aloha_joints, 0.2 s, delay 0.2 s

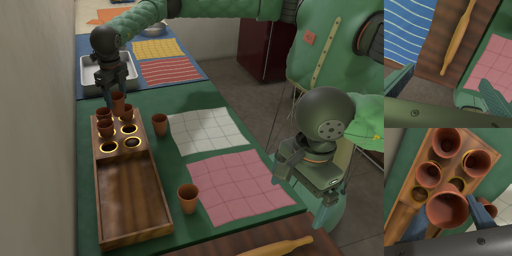R joints 91 28 -88 78 -89 93 -77, 927 -110 175, -1 0 -100, -81 -59 0, 61. L joints 95 72 -85 104 94 -99 32, 719 520 235, 0 0 -100, 0 -100 0, 110. Torso joints 561. Base. Camera 1078 771 709, -35 -71 -61, -90 44 0
[1.661, 1.260, -1.490, 1.811, 1.633, -1.721, 0.557, 1.00, 1.596, 0.495, -1.533, 1.354, -1.558, 1.619, -1.339, 0.55, 0.561, 0.000, 0.000, 0.000]

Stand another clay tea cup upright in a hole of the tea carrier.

[1.660, 1.260, -1.490, 1.814, 1.632, -1.720, 0.559, 1.00, 1.577, 0.325, -1.553, 1.112, -1.578, 1.579, -1.411, 0.48, 0.563, 0.000, 0.000, 0.000]
